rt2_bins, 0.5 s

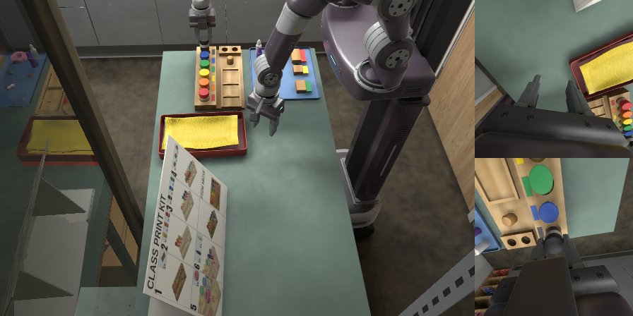R 535 -300 91, 0 0 -100, 100 -6 0, 36. L 379 221 170, -1 0 -100, 78 -63 -1, 50. Base. Camera 539 1010 1120, -6 -58 -81, -99 10 0

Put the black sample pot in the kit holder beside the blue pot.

0 128 127 123 128 128 128 166 128 128 128 128 128 128 118 128 128 128
